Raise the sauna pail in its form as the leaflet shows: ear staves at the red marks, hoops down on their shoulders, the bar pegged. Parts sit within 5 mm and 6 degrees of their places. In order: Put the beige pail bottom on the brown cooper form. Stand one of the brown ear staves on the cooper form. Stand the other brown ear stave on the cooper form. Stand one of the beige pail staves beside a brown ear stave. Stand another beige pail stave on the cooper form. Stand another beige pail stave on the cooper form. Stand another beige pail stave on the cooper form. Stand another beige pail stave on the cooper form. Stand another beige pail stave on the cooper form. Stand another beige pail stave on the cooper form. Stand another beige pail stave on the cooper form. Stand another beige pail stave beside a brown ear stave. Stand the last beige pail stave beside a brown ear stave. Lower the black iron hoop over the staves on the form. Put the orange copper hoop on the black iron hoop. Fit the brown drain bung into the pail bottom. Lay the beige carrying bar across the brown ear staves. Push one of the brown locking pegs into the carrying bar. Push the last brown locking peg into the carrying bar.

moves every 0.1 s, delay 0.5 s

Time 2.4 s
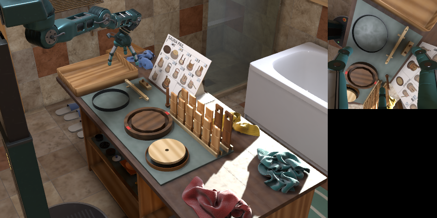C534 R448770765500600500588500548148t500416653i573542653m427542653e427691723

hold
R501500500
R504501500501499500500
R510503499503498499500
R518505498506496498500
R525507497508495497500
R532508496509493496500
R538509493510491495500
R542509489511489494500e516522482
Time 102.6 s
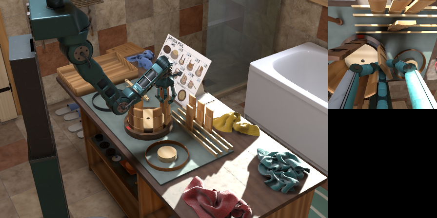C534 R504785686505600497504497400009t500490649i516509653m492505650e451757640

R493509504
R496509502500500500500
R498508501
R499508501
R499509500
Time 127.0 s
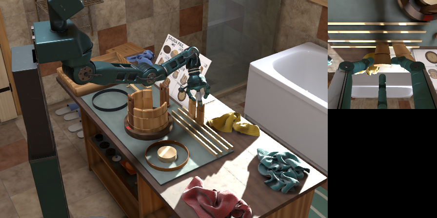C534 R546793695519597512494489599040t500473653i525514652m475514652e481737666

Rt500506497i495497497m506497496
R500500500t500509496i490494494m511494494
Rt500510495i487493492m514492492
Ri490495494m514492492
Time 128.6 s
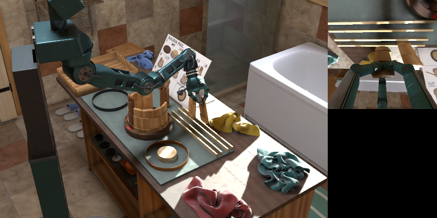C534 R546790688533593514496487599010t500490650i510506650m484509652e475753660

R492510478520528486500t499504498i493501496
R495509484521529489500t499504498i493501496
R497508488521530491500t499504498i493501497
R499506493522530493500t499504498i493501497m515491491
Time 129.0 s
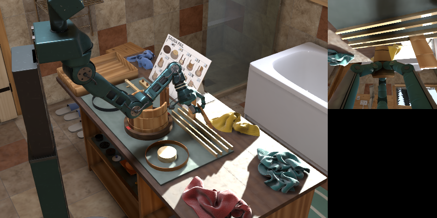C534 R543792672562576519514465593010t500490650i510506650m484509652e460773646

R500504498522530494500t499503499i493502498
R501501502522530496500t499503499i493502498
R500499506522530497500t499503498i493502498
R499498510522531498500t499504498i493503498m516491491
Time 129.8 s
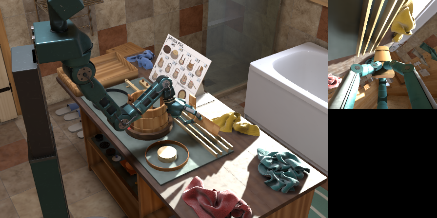C534 R541797665583554489555418515010t500490650i510506650m485509652e452779641

R488490520521531504500t499503498i493503498
R486489521521531506500t499503498i493503498
R485489521520531507500t499503498i493503498
R484489521520531509500t499503499i493503498
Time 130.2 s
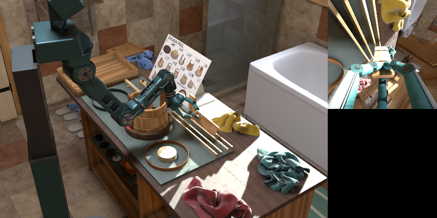C534 R538795670575560473553420470010t500490651i510506650m485509652e456775646

R482489521520531510500t499503499i493503498
R481490522520531511500t499503499i493503498
R480491521519531511500t499504498i493503498
R480492520519531512500t499504498i493503498m516491490
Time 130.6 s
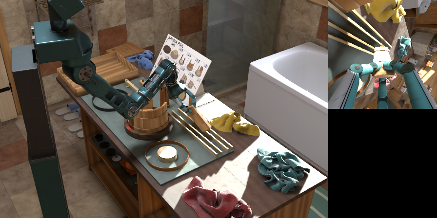C534 R532791679554575463535440429010t500490650i510506650m485509652e461769653

R479494520519530513500t499504498i493503498
R480495519518529513500t499503498i493503498
R481496516516527512500t499503498i493503498
R483498513513522510500t499504499i493503498
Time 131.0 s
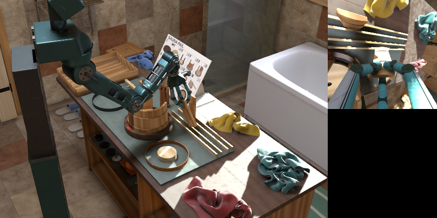C534 R523787688525592469504467406010t500489651i510506650m485509652e465764656

R487500509510515508500t499504499i493503498
R492500505506509505500t499504499i493503498
R496500502503505503500t499504498i493503498
R499500501t499504498i494503498
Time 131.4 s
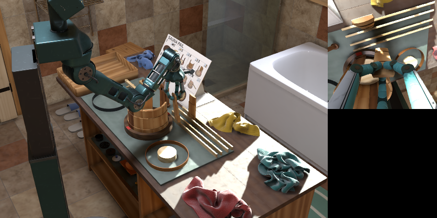C534 R514785697498599489468489406010t500489650i510506650m485509651e466764655

Rt499504498i494503498
Rt499504498i494503498
Rt499504498i494503498
R499500500500500499500t499504498i494503498
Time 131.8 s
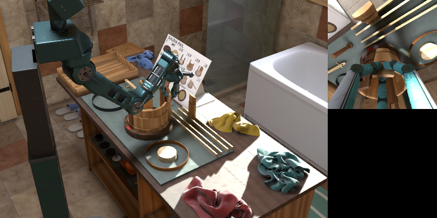C534 R510785700488599500454495411010t500490651i510506650m485509651e465766653

R495503501499500497500t499504498i494503498
R491506501498500495500t499504498i494503498
R491507501t499504498i494503499
R493507501t499504498i494503499
R496508500t499504498i494503498
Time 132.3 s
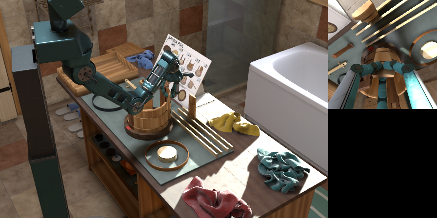C534 R510785700488599500454494411010t500490651i510506650m485509651e465766653

R498508499t499504498i493503498
R499509499t499504498i494503498
R499510500t499504498i494503498
R499511500t499504498i494503498
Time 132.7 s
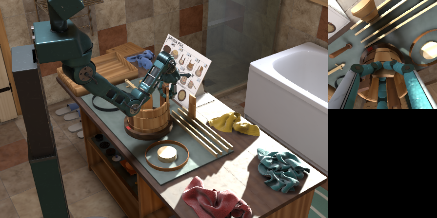C534 R507788700493600498454495412010t500490651i510506650m485509651e461769653

R499511500500500499500t499504498i494503498
R499510500t499504498i494503498
R499507500t499504498i494503498
Rt499504498i494503499
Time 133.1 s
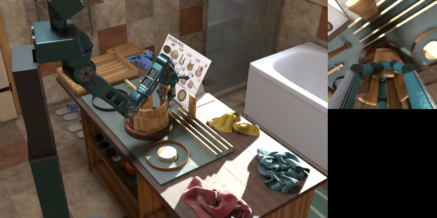C534 R506791700493600498454495412010t500490651i510506650m485509651e459771652

Rt499504498i494503499
R500501500t499504498i494503498
Rt499504498i494503498
Rt499503499i496501499m512493494
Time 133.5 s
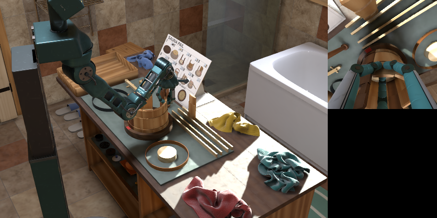C534 R505796700494600498453495412010t500490651i510506650m485509651e457773651

Rt500501499i498501500m504498498
Rt500499500i501500500m499500500
Rt500498500i501501500
R500500500t500498500i502501500m499500500
R500491500t500497500i503502500m499501499
R500480500t500492501i506504501m495503500
R503472499500497500500t500485501i512507502m490506500
R505472498500493500500t500484501i514508502m488507501
R510478498499486499500t500488501m492504501
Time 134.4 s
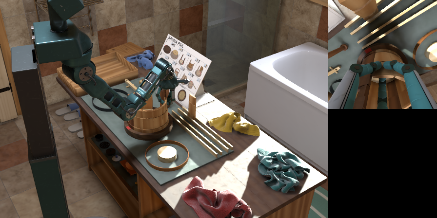C534 R505796700494600498454496412014t500488651i511506650m483510652e457773650

R514486500499479498500m498501500
R519493503499473497500
R523498506499468496500i501501500
R525501508499465495500
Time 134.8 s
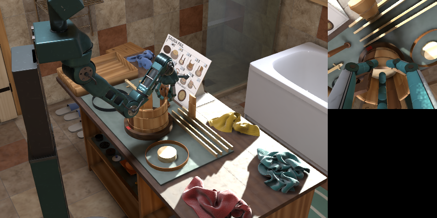C534 R506786699494600498458496409038t500474652i522513652m474515652e461769653

R525503509500464494500
R525505510501465494500
R525505510501465494500
R525505510502465494500
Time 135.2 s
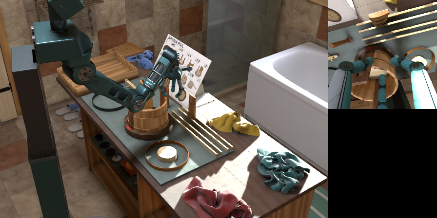C534 R514782701500600495494495400048t500468653i527516652m472516652e469762655

R524505510502465494500
R521506508502467494500
R518507507503470494500
R514507505503477495500
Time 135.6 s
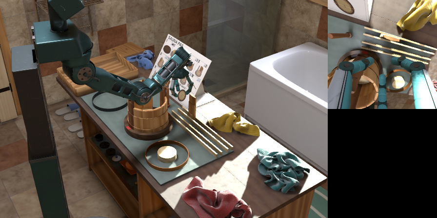C534 R525784705510599498543494410048t500468653i528516652m472516652e476753658

R510506503502484496500
R506505502501491498500
R503504501501495499500
hold
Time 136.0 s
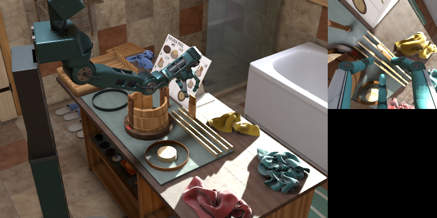C534 R534787709517598507579491440048t500468653i528516652m472516652e483742660

hold
hold
R499510500t500503499i498499500m502499500
R499520500t500509499i493496500m506496500
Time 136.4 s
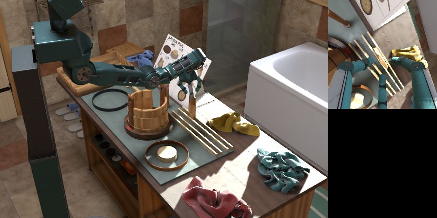C534 R537789710518597513588489453048t500468653i528516652m472516652e485737660

R499524500500500499500t500512500i490494500m510494500
R500520500t500511500i490494500m510494500
R500512500t500510500i490494500m510494500
R500504500t500505500i496498500m504498500
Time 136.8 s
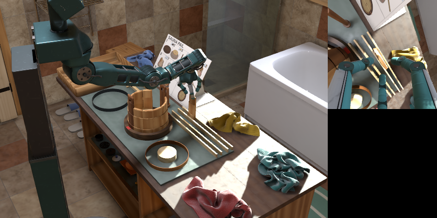C534 R537790710519597513588489454047t500468653i527516652m472516652e485737660

Rt500503500i496498500m504498500
Rt500502499i496498498m503498499
Rt500505497i491495495m508496496
Rt500509495i486492492m512493493
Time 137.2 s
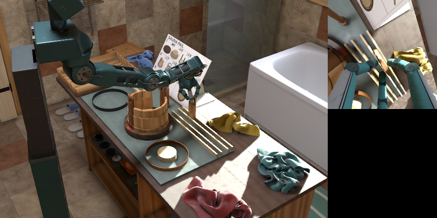C534 R537799710519597513588489454021t500482652i516510653m483510652e485739660

Rt500509496i486492492
R500498500
R500489500t500505498m509495495
R500479501m508496495
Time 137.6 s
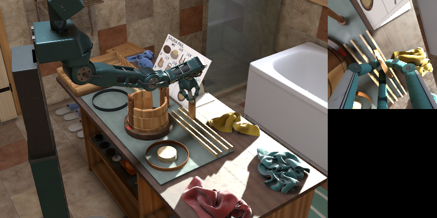C534 R537799710520597513588489454016t500485652i515508653m486508652e484739660

R497475506501498501500m508496496
R491476513502494503500m508497496
R482477524505489504500m507497497
R475478535509483505500m507498497
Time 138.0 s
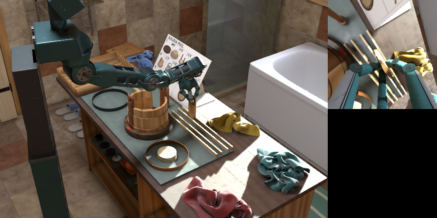C534 R536797710519597513588489454012t500488650i515509652m489507650e484739660

R468481544512478504500m507498497
R466483546513475501500i486491492m507498497
R467489542513473498500i485491492m507499497
R471494535513472495500m507499497
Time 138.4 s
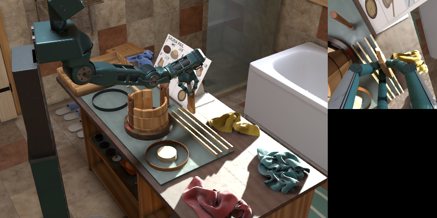C534 R533787715515597518592493461011t500488650i515509652m490506650e485735663

R474500526511470492500t501504498m507499497
R477503520510468489500t501504498m507499497
R481506514509467487500t501504498m507500497
R485507510507466486500t501504498i485490491m507500497
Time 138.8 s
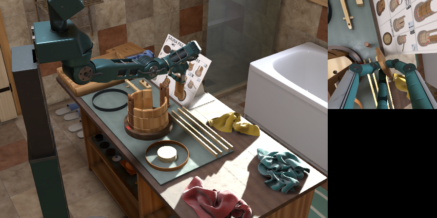C534 R519780734503593538600499494011t500488650i515509652m490506650e483727671

R488507506506466485500t501504498i485490491m507500497
R490505503506466485500t501504498i485490491m507500497
R492506499504466486500t501504498i485490491m507500497
R494504498503466486500t501504498i485490491m507501497
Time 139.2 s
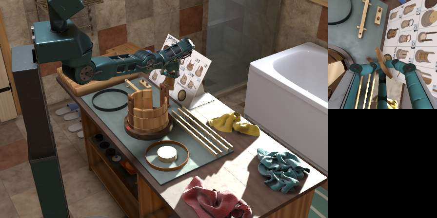C534 R508781744495586551591483538011t500488650i515509652m490506650e479725676

R495502496502465486500t501504498i485490491m507501497
R495502494501464487500t501504498i485490491m507501498
R495501494499464488500t501504498i485490491m507501498
R496500493498465488500t501504498i485490491m507501498
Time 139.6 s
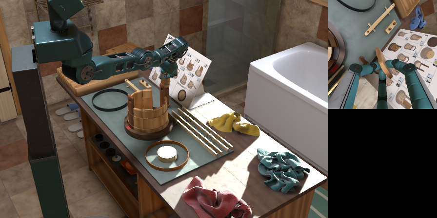C534 R504784745487583553557462573011t500488650i515509652m490506650e476723680

R495499492498465489500t501504498i485490491m506502498
R495500490497464489500t501504498i485489490m506502497
R495499490496464489500t501504498i485489490m506502497
R495498489496465490500t501504498i485489491m506502498
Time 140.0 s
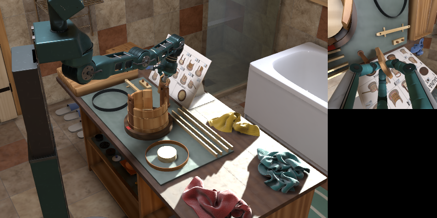C534 R502785743477586546506455589011t500488650i515509652m490506651e473724682

R493498488495465490500t501504498i485489491m506502498
R493498487495464490500t501504498i485489490m506503498
R492499487494464489500t501504498i485489490m507503498
R492499485494465489500t501504498i485489490m506503498
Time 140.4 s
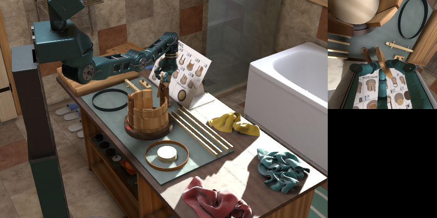C534 R500785738472592528454461580011t500488650i515508652m489506650e468730684

R491500485494466490500t501504498i485489491m506503499
R492501485494468491500t501504498i485489491m506503499
R493501487495474493500t501504498i485489491m506503499
R494501490496482495500t501504498i485489491m507503498
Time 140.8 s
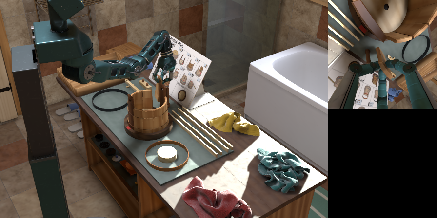C534 R498784733477597508415476548011t500488650i515508652m489506650e460742683

R497501495498489497500t501504498i485489491m507503498
R499501498499495499500t501504498i485489491m507503498
R500500499499498500500t501504498i485489490m506503498
Rt501504498i485489490m506503498
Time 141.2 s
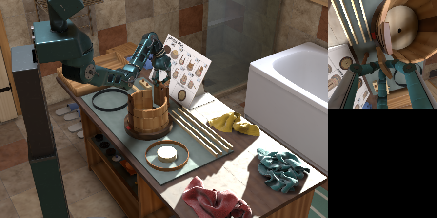C534 R495785726491599493401491507011t500488650i515508652m489506650e453753680

R500500500500500500500t501504498i485489490m506503498
Rt501504498i485489490m506503498
R499500499t501504498i485489490m506503498
R498503495502501501500t501504498i485488490m506503498
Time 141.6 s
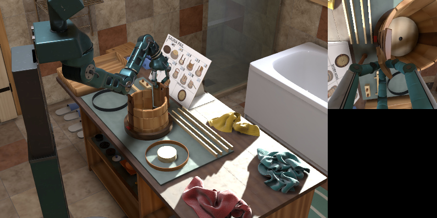C534 R494785724494599489400494496011t500488650i515508652m489506650e451756678

R497506491504502501500t501504498i485488491m506503499
R497508491t501504498i485488491m506503499
R498508493t501504498i485488491m506503499
R498508496t501504498i485488490m506503498
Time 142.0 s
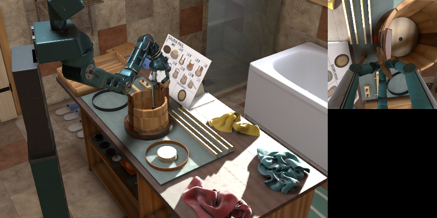C534 R494785724494599489400494496011t500488650i514508651m489506650e451756678

R499508498t501504498i485488490m506503498
R499509499t501504498i485488490m506503498
R500510499t501504498i485488490m506503498
R500511499t501504498i485488490m506503498
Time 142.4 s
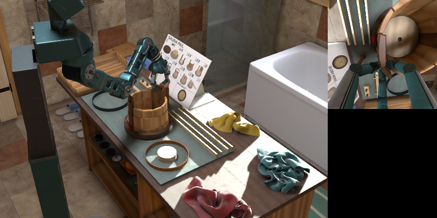C534 R493788721493600493400493498011t500488650i515508652m489506651e450761674

R499511499t501504498i485488491m506503499
R499509499501500500500t501504498i485488491m506503499
R500506500t501504498i485488491m506503499
R500503500t501504498i485488490m506503498
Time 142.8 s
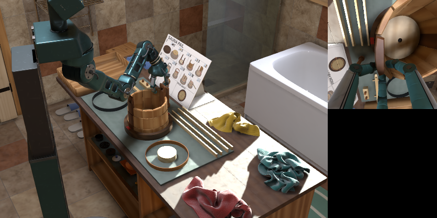C534 R492792721493600493400493498011t500488650i515508652m489506650e449762673

Rt501504498i485488490m506503498
Rt501504498i485488490m506503498
Rt501504498i485488491m506503498
Rt501503499i489491494m504501499
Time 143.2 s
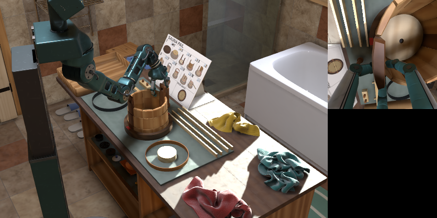C534 R492796720493600494400493498011t500488650i515508652m489506651e448764671

Rt500501500i496497498m502501500
Rt500499500i501500500m499500500
Rt500499500m499501500
R500500500t500498500i501500500m498501500
R500491500t500497500i501501499m497502500
R500481500t500492500i504503499m494504500
R498475501t500486501i510506500m488507501
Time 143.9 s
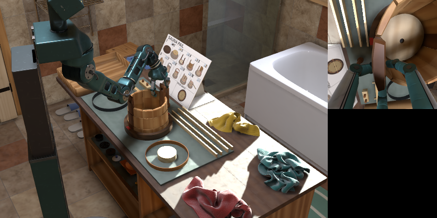C534 R492796720493600494400493498012t500488651i516509652m489506650e448764671

R495475503t500485502i511506501m487507502
R487481509499499500500i507504501
R478488516498498501500m495503501
R465496523497496501500t500498500
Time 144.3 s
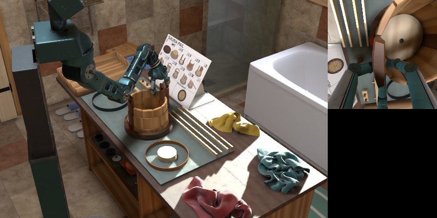C534 R492792720493600494400493498019t500484651i518510651m486508650e449763672

R457501528497495501500m498501500
R451508531497495500500
R450513531498494500500
R450520530500493500500
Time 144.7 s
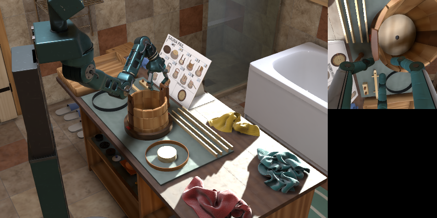C534 R487784724493599493400493496046t500469653i527516652m474515652e447759677

R452525529502492499500
R454528527503492498500
R454531526504492498500
R455533525504492499500
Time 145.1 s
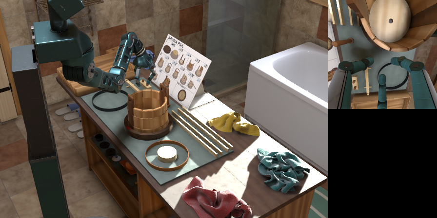C534 R467787736494599488401492489048t500468652i528516652m472516652e437757684

R456535523505491499500
R460535520506492499500
R465534516506493499500
R476527511505494499500
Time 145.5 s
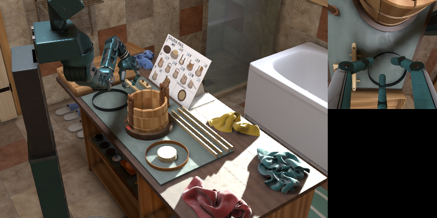C534 R447799748497599490403495477048t500468652i528516652m472516652e425757686

R485521507503496500500
R492513503502498500500
R497506502
R499503500
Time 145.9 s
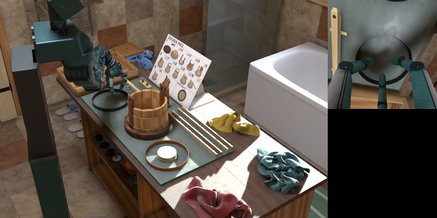C534 R430813756500600497406499466048t500468652i528516652m472516652e416757686

hold
hold
R501509500t500494500i505503500m495503500
R501518499t500488500i510506500m490506500
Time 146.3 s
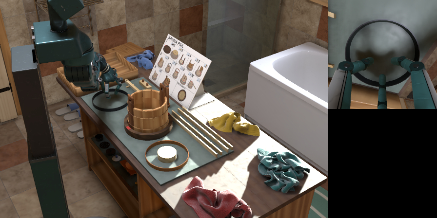C534 R426820758500600500407500462048t500468652i528516652m472516652e414757686

R501521499t500484500i514508500m487508500
R501518500t500483500i516509500m485509500
R500511500t500483500i516509500m484509500
Rt500483500i516509500m484509500
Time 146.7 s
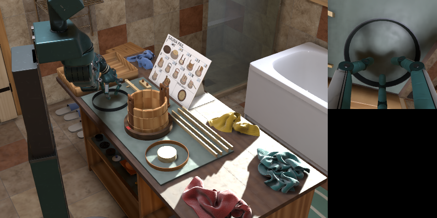C534 R426821758500600500407500462050t500467652i529516652m471517652e414757686

Rt500483500i520512500m482510500
Rt500482500i524514498m483510500
Rt500485500i527515495m484509499
Rt500483498i520512494m485509497
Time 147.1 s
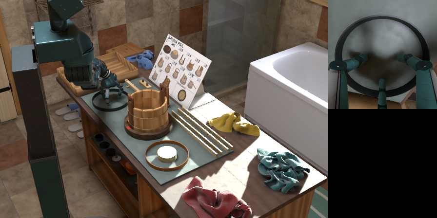C534 R426828758500600500407500462089t500446653i545526653m454526652e414755687

Rt500485496i509505496m485509494
Rt500500501i505503497m495503498
Rt500493497i507504496m493504496
Rt500492496i507504496m493504496
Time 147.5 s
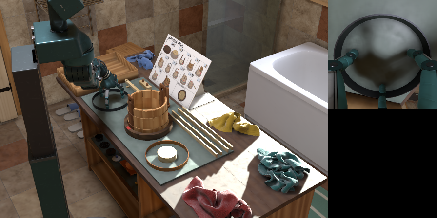C534 R426829758500600500407500462141t500423653i572541651m433539653e414755687

Rt500489495i507504496
Rt500491495i507504495m493504495
Rt500491495
Rt500493496i506503496
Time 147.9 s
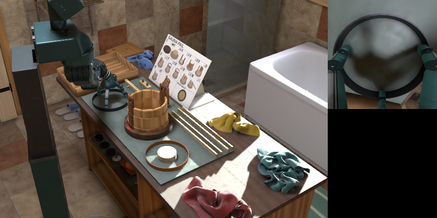C534 R426829758500600500407500462148t500413651i583548647m421546649e414755687

Rt500495497
hold
Ri505503496
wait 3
R500492500i506503495
R500486500i507504495
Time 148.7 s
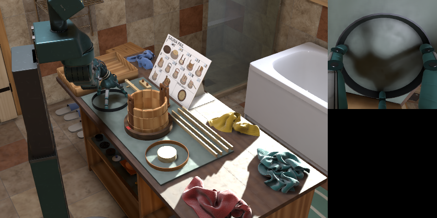C534 R426829758500600500407500462148t500406648i585549646m418547647e414755687

R500483500
R500485499
R500490499
hold
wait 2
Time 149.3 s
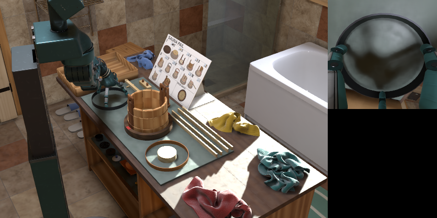C534 R426824758500600500407500462148t500406648i585549646m418547647e414757686

hold
B499500500
B492500500
R500499500 B478500500
B462500500
